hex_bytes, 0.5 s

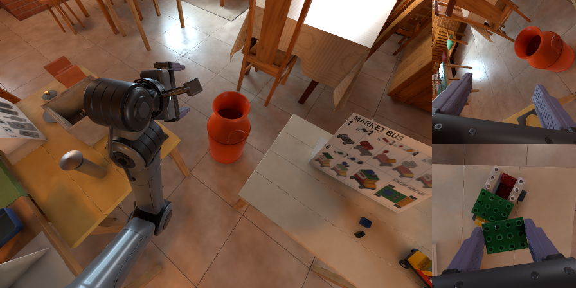R 755 666 -157, 30 95 -13, -42 0 -91, 63. L -91 317 314, 23 61 76, 5 77 -64, 94. Base. Camera 799, 0 90 44, 100 0 0

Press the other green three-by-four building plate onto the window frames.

B6B8A082A68B813C2D700800800800800800800000800800800
